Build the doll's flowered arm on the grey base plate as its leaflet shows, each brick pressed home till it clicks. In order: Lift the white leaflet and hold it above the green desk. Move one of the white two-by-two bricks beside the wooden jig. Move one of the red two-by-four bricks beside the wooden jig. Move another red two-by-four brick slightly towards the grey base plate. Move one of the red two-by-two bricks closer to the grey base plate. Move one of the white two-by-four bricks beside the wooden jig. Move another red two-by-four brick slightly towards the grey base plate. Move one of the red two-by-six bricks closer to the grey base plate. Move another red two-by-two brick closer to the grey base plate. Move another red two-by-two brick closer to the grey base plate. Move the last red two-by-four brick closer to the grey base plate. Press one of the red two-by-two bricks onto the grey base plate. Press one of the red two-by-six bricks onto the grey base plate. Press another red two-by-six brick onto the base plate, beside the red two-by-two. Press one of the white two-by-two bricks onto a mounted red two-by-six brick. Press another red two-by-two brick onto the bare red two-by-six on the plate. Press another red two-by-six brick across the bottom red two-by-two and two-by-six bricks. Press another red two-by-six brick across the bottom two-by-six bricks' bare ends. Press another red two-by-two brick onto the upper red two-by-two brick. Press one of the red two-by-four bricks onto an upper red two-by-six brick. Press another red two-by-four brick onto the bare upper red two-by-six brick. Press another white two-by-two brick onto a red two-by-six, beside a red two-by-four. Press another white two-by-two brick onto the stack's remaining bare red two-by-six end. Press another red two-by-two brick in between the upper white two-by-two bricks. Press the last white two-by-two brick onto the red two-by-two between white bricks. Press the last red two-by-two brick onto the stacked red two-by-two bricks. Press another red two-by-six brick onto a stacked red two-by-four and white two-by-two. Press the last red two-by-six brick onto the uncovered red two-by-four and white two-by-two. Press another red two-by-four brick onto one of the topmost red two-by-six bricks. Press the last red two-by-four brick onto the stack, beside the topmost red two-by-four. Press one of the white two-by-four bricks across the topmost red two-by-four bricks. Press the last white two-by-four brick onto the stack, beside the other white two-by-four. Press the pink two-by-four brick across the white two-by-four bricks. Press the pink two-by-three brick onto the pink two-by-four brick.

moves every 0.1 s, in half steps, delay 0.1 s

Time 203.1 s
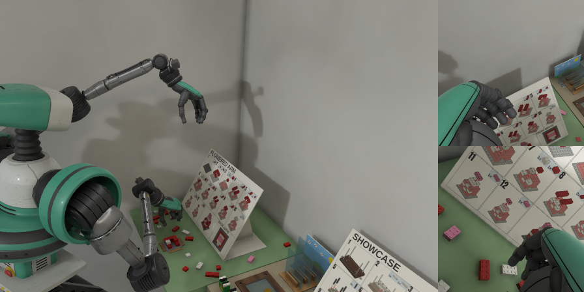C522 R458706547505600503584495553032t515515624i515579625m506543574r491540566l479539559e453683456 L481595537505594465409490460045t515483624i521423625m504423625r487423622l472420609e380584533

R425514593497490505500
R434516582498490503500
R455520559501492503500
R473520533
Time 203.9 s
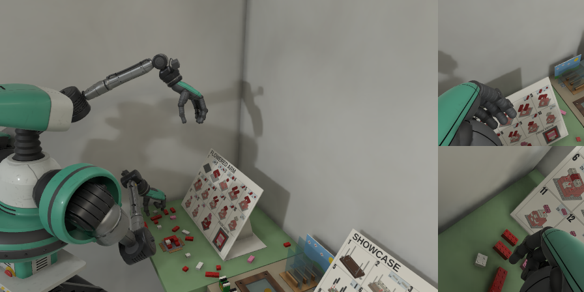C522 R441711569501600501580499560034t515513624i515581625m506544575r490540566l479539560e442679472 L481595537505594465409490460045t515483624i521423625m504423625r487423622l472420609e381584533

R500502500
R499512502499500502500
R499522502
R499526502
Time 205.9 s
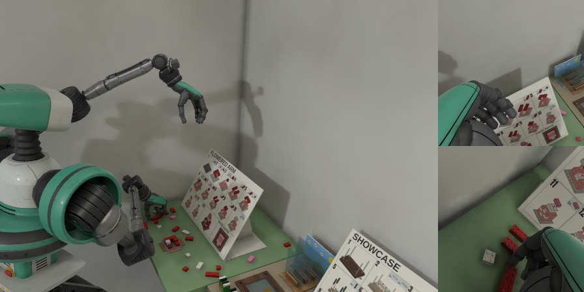C522 R442718570500600501580499560029t515516625i515577625m506544575r490540566l479539560e442679472 L481594537505594465409490460045t515483624i521423625m504423625r487423622l472420609e380584533

Rt500509499i501492499m500500497r500500497l500500497
Rt500512498i501489498l501500497
Rm500500497r500500497
R501502498t500513498i501488498m500500497r500500497l501501497
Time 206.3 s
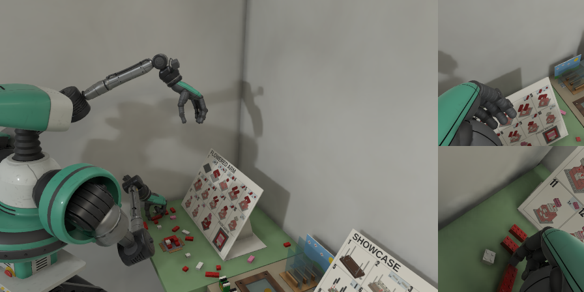C522 R442718570500600500580500560027t515517624i515575625m506544571r490540563l479539557e442679472 L481594537505594465409490460045t515483624i521423625m504423625r487423622l472420609e380584533

R503484495m500500497
R508464486500500500500m500500497r500500497l500500498
R523450458m500500497r500500497l500500498
R539454428499504502500e542514446
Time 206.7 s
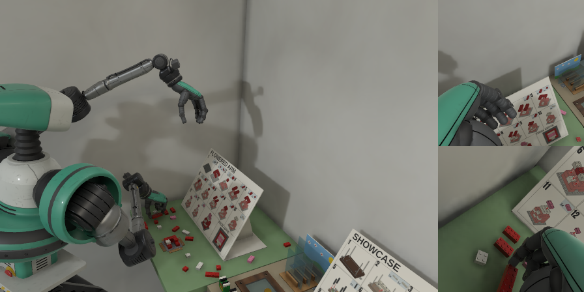C522 R444712566500600500580500560027t515517624i515575625m507544567r490540559l479539554e444680469 L481595538505593465409490460045t515483624i521423625m504423625r487423622l472420609e381584533

R553472404499508502500t501513498m500500497r500501498l500501498
R563492391498510499500
R561500383498510499500
R554496383498512499500m500501498r499501499l500501499
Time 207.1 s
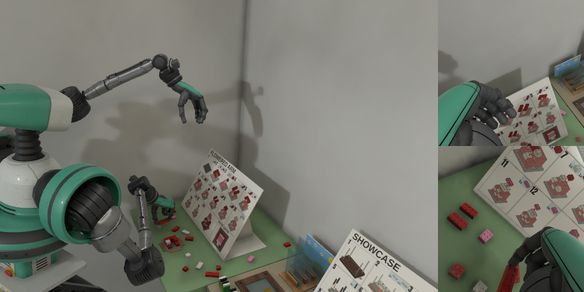C522 R455708544500600501583500555027t515518624i515575625m507544565r490541558l479540552e453684450 L481595537505593465409490460045t515483624i521423625m504423625r487423622l472420609e380584533

R548496389497512501500e532498400
R543500405497510501500e529492410
R532512435498508499500r500501499e516492435
R518522466e505496461
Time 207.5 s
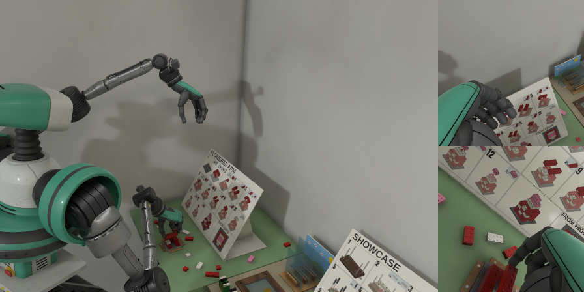C522 R464708524500600500587500549028t515518624i515575625m507545563r490542557l478541551e458683431 L481594537505594465409490460045t515483624i521423625m504423625r487423622l472420609e380584533

R507518488e501498482
R502508497500502500500
hold
R500498500
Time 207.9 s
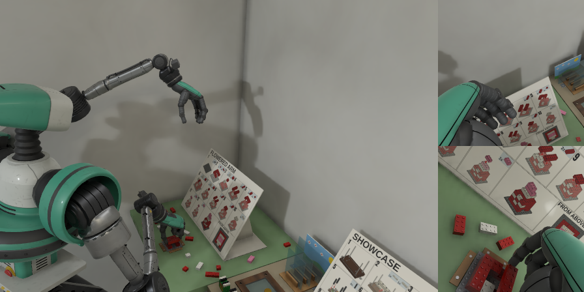C522 R465711523500600500588500548028t515518624i515575625m507545563r490542556l478541551e458683429 L481595537505593465409490460045t515483624i521423625m504423625r487423622l472420609e380584533

hold
hold
R497504501
R496510500501498498500
R496512500
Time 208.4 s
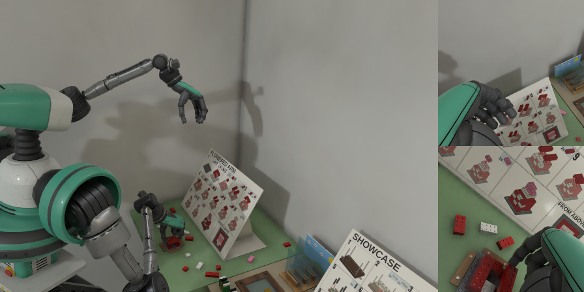C522 R465712523500600500587499549028t515518624i515575625m507545563r490542556l478541551e458683428 L481595538505593465409490460045t515483624i521423625m504423625r487423622l472420609e380584533

R499510502
R498508503
R497506505
R498504503
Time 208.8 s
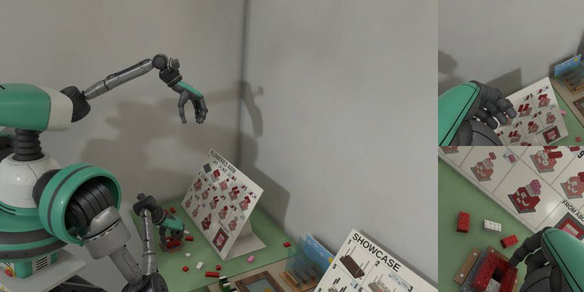C522 R464714523501600501587499549028t515518624i515575625m507545563r490542556l478541551e458684428 L481595537505594465409490460045t515483624i521423625m504423625r487423622l472420609e380584533

hold
R502502501
R505500503
R507500504
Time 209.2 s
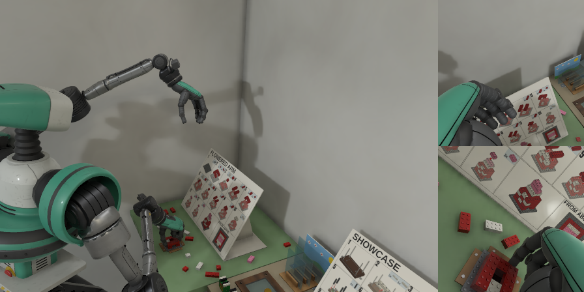C522 R465714524501600501587499549028t514518624i514575625m507545563r490542556l478541551e458684429 L481595537505594465409490460045t515483624i521423625m504423625r487423622l472420609e380584533

R506500506
hold
Ri502491499r500501499
R503500502
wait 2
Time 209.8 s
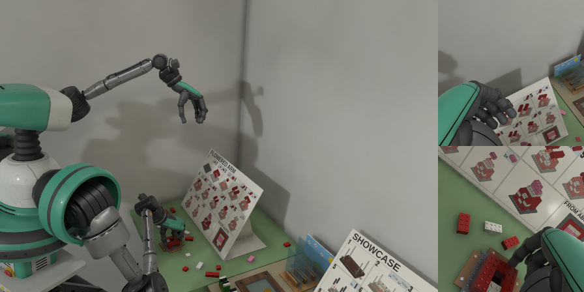C522 R465714524501600500587499549028t514516624i515574625m507545563r490543556l478541551e458684429 L481594537505594465409490460045t515483624i521423625m504423625r487423622l472420609e380584533

R501500503
R499502502
R497502501
R496502500
R494502499
R494502499
